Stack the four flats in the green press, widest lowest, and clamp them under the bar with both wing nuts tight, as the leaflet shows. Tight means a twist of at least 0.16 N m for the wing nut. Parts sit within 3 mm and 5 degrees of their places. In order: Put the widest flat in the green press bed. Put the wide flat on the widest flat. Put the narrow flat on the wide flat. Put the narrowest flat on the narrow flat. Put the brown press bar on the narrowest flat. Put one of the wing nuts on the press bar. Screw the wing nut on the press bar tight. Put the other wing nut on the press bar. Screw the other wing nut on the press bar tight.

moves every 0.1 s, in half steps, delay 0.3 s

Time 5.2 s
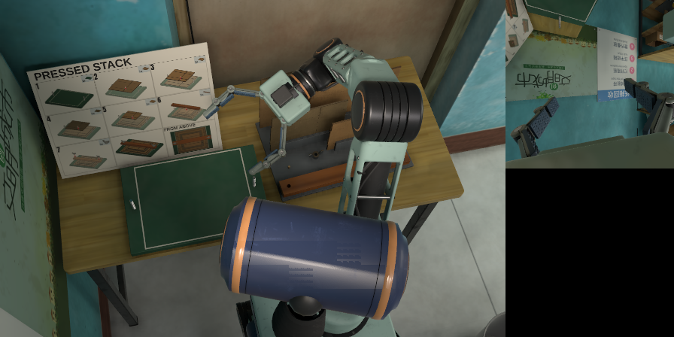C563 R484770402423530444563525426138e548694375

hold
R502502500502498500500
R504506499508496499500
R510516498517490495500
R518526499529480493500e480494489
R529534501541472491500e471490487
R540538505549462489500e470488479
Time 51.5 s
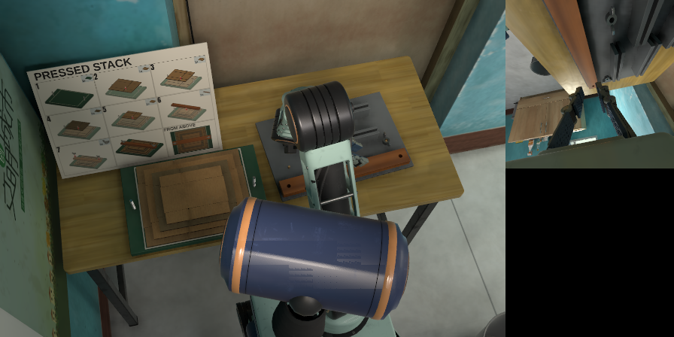C563 R561824427564575519472501596030e522695373

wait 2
R500518500500500500522
R500538500
R500552502
R502558500500498500500
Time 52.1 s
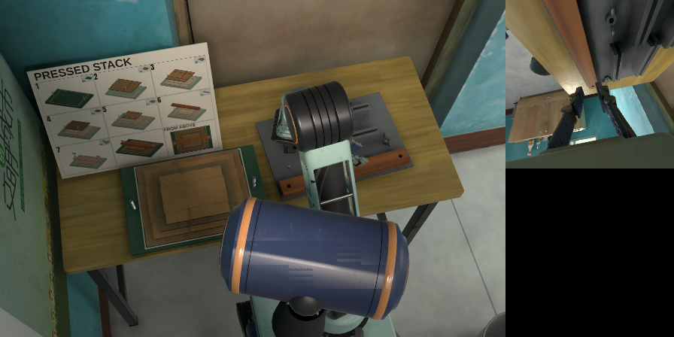C563 R561824427564574519472500596030e522695373

R502554500
R500544500
R498534500
R500526500
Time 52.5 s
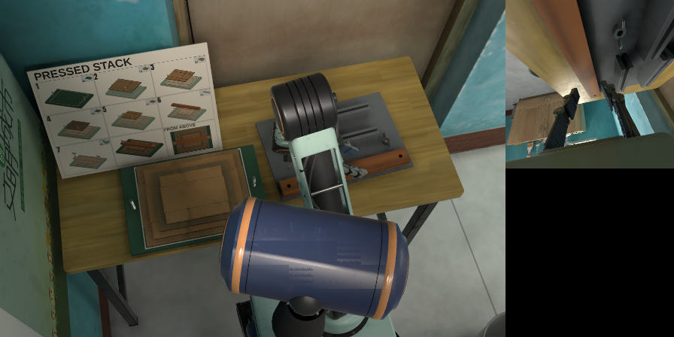C563 R561836427564574519471501596052e517701381

R500514500
hold
hold
R500500500500500500460
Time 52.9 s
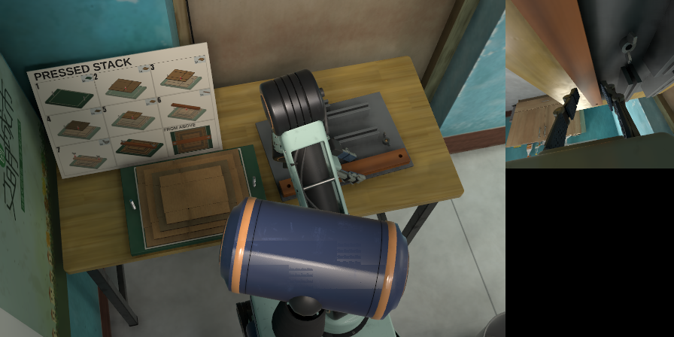C563 R561843428564574519471500596052e513707387

R500500500500500500460
R500500500500500500460
R500500500500500500460
R500500500500500500490
R500500500500500500490
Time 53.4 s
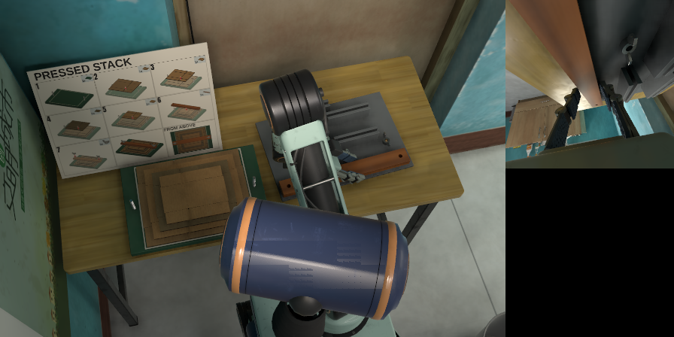C563 R561843428564574519471500596042e513707387

R500496500500500500490
R500476500
R498448498
R487418498
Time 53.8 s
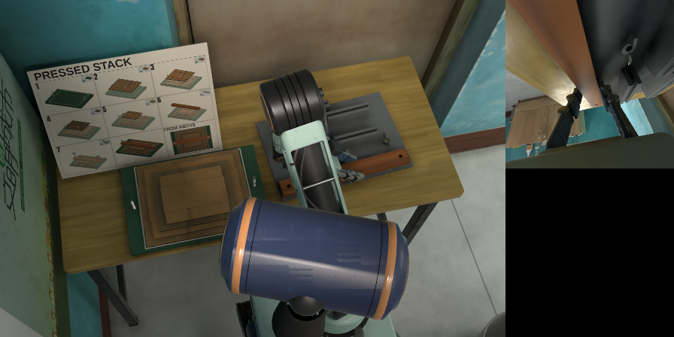C563 R561843428564574519471500596039e513707387

R471400495
R437414487500502500500
R403444483
R381476481500504498500
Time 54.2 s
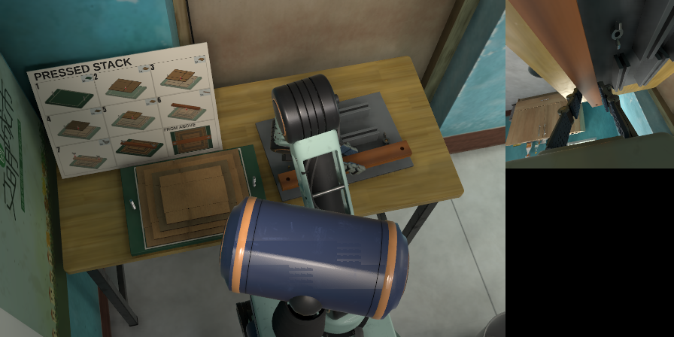C563 R559829427564574520470500596039e518700379

R374496478500504498500
R370506477500504498500
R372506476500504500500
R370506477
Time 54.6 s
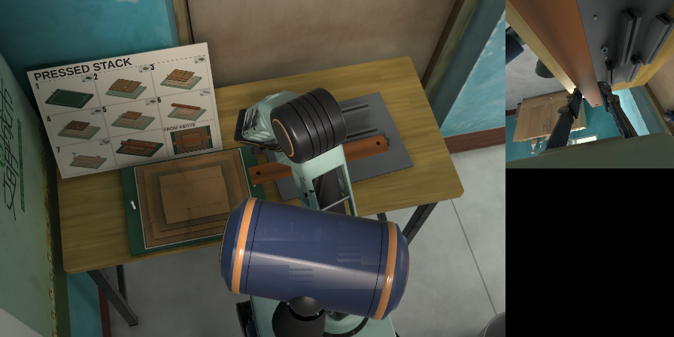C563 R541819424564574519472500596039e518693368

R372506476500504502500
R372506476
R374506478500502500500
R374504478500502500500
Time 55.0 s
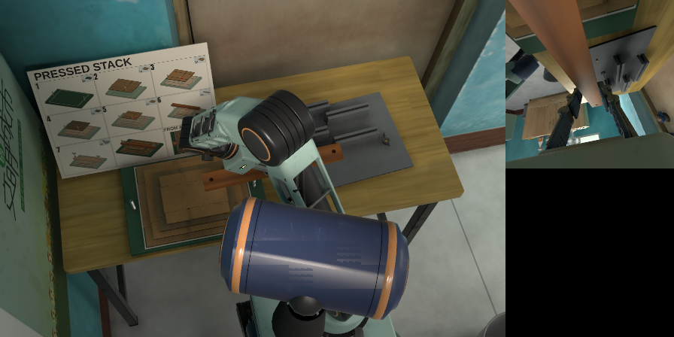C563 R514820419565574517475500597039e507698370

R378506477500504502500
R393512479
R414520483
R441520490
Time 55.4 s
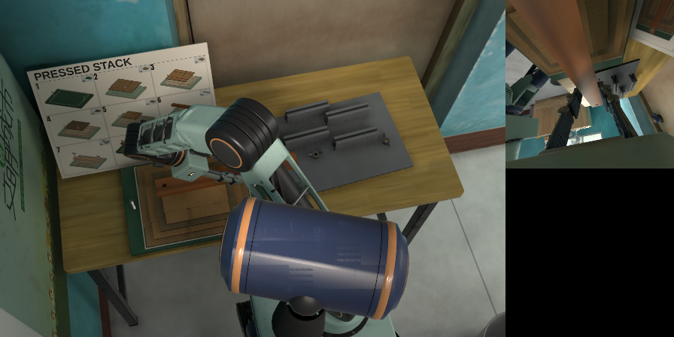C563 R483821413566574515477500597039e494707372

R464516494
R483510497
hold
hold
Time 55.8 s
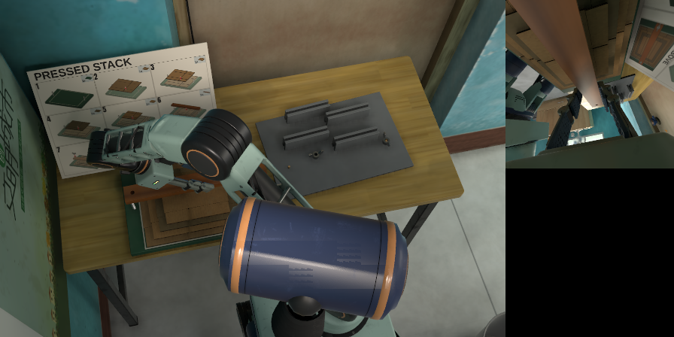C563 R466824410566574515478500598039e483716372

hold
hold
hold
hold
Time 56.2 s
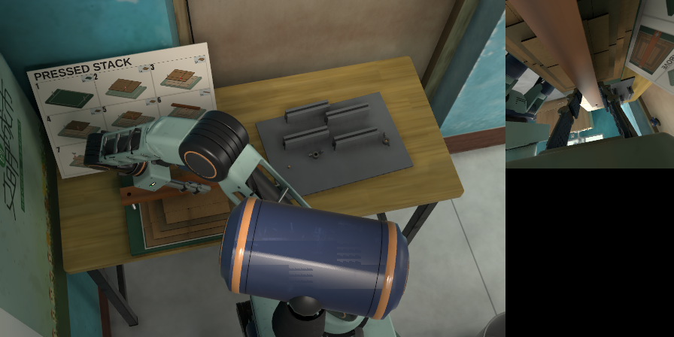C563 R465825410565574515478500598039e482718372

R501504494
R502508489
R501510492
R499510496
R500510500498502500500
R500510500
R502506500500500500500
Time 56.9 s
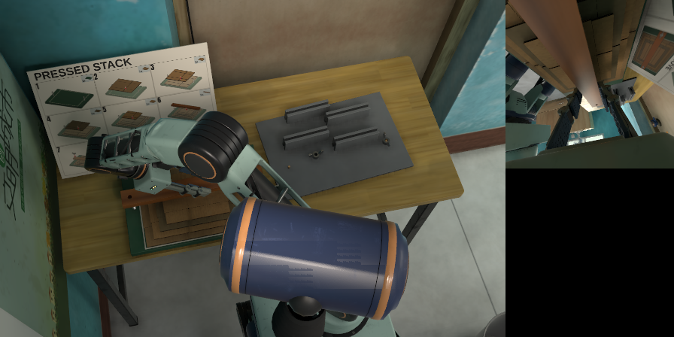C563 R465826408565574515478500598039e481718372

hold
hold
hold
R500512500
